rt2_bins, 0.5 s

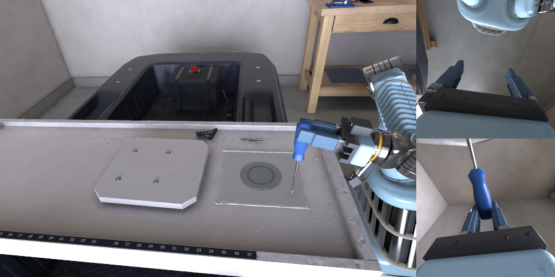R 449 -639 974, -14 -98 16, 99 -14 0, 28. L 311 -32 962, 0 0 -100, 0 100 0, 94. Camera 925 -758 1298, -80 -14 -59, -13 99 -7

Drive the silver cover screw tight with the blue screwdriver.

0 128 126 127 130 128 207 255 128 128 128 128 128 128 0
